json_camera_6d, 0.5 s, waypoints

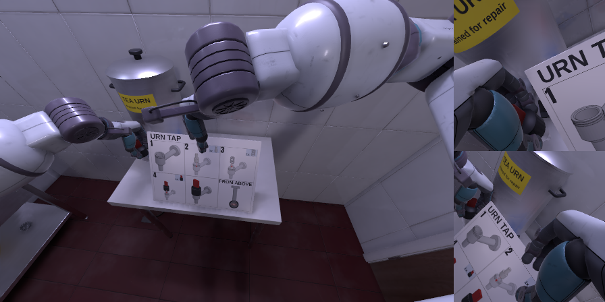R -79 -31 427, -3 64 77, -40 -71 58, 36, tips 21 30 153, 33 86 154, 9 87 154. L -341 -4 601, 0 69 73, 6 72 -69, 33, tips 21 -31 153, 34 -83 155, 9 -85 154. Base. Camera 628, 0 -68 -74
{"right": {"position": [-0.079, -0.031, 0.427], "rotation": [-0.917, 0.286, -0.279, -0.398, -0.710, 0.580], "gripper": 0.036, "thumb": [0.021, 0.030, 0.153], "index": [0.033, 0.086, 0.154], "middle": [0.009, 0.087, 0.154]}, "left": {"position": [-0.341, -0.004, 0.601], "rotation": [0.998, -0.047, 0.040, 0.062, 0.724, -0.687], "gripper": 0.033, "thumb": [0.021, -0.031, 0.153], "index": [0.034, -0.083, 0.155], "middle": [0.009, -0.085, 0.154]}, "base": [0.000, 0.000, 0.000]}

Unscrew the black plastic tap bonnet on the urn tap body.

{"right": {"position": [-0.078, -0.030, 0.427], "rotation": [-0.917, 0.285, -0.281, -0.399, -0.709, 0.581], "gripper": 0.037, "thumb": [0.021, 0.029, 0.153], "index": [0.033, 0.086, 0.155], "middle": [0.009, 0.087, 0.155]}, "left": {"position": [-0.341, -0.008, 0.599], "rotation": [0.738, -0.489, 0.465, 0.675, 0.541, -0.502], "gripper": 0.018, "thumb": [0.024, -0.050, 0.148], "index": [0.032, -0.074, 0.152], "middle": [0.009, -0.076, 0.151]}, "base": [0.000, 0.000, 0.000]}
